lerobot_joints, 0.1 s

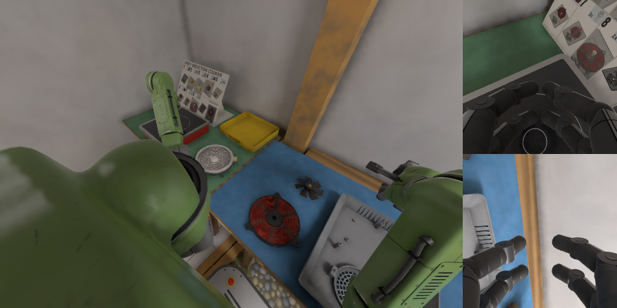R joints -24 -11 84 80 27 -129 57, 562 -69 219, 79 0 -62, 62 0 79, 27, tips 18 -22 146, 18 21 146, -18 21 146, -18 -21 146. L joints 66 26 68 31 29 -95 118, 357 829 158, 29 65 -71, 91 -41 0, 3, tips 18 9 147, 18 -9 147, -18 -10 147, -18 10 147. Torso joints 514. Base. Head 48 46. Camera 87 62 562, 47 51 -72, 74 -67 0
{"right_j1.pos": -24.1, "right_j2.pos": -11.2, "right_j3.pos": 84.2, "right_j4.pos": 79.9, "right_j5.pos": 27.1, "right_j6.pos": -129.1, "right_j7.pos": 57.3, "right_grip.pos": 22, "right_thumb_x.pos": 18.4, "right_thumb_y.pos": -21.9, "right_thumb_z.pos": 146.5, "right_index_x.pos": 18.4, "right_index_y.pos": 21.3, "right_index_z.pos": 146.4, "right_middle_x.pos": -18.4, "right_middle_y.pos": 21.4, "right_middle_z.pos": 146.4, "right_ring_x.pos": -18.4, "right_ring_y.pos": -21.5, "right_ring_z.pos": 146.4, "left_j1.pos": 66.5, "left_j2.pos": 25.6, "left_j3.pos": 68.0, "left_j4.pos": 30.8, "left_j5.pos": 28.9, "left_j6.pos": -94.9, "left_j7.pos": 118.2, "left_grip.pos": 2, "left_thumb_x.pos": 18.4, "left_thumb_y.pos": 9.5, "left_thumb_z.pos": 146.6, "left_index_x.pos": 18.4, "left_index_y.pos": -9.4, "left_index_z.pos": 146.5, "left_middle_x.pos": -18.4, "left_middle_y.pos": -9.8, "left_middle_z.pos": 146.7, "left_ring_x.pos": -18.4, "left_ring_y.pos": 9.7, "left_ring_z.pos": 146.7, "t1.pos": 513.7, "forward.pos": 0.0, "left.pos": 0.0, "turn_left.pos": 0.0, "pan.pos": 47.6, "tilt.pos": 45.7}

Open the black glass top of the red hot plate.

{"right_j1.pos": -24.2, "right_j2.pos": -11.2, "right_j3.pos": 84.2, "right_j4.pos": 80.0, "right_j5.pos": 27.1, "right_j6.pos": -129.0, "right_j7.pos": 57.3, "right_grip.pos": 22, "right_thumb_x.pos": 18.4, "right_thumb_y.pos": -21.8, "right_thumb_z.pos": 146.5, "right_index_x.pos": 18.4, "right_index_y.pos": 21.7, "right_index_z.pos": 146.5, "right_middle_x.pos": -18.4, "right_middle_y.pos": 21.7, "right_middle_z.pos": 146.5, "right_ring_x.pos": -18.4, "right_ring_y.pos": -21.8, "right_ring_z.pos": 146.5, "left_j1.pos": 67.8, "left_j2.pos": 29.2, "left_j3.pos": 63.4, "left_j4.pos": 29.3, "left_j5.pos": 27.5, "left_j6.pos": -90.6, "left_j7.pos": 116.0, "left_grip.pos": 3, "left_thumb_x.pos": 18.4, "left_thumb_y.pos": 9.5, "left_thumb_z.pos": 146.7, "left_index_x.pos": 18.4, "left_index_y.pos": -9.6, "left_index_z.pos": 146.6, "left_middle_x.pos": -18.4, "left_middle_y.pos": -9.6, "left_middle_z.pos": 146.6, "left_ring_x.pos": -18.4, "left_ring_y.pos": 9.4, "left_ring_z.pos": 146.6, "t1.pos": 513.7, "forward.pos": 0.1, "left.pos": 0.0, "turn_left.pos": 0.0, "pan.pos": 47.5, "tilt.pos": 45.7}
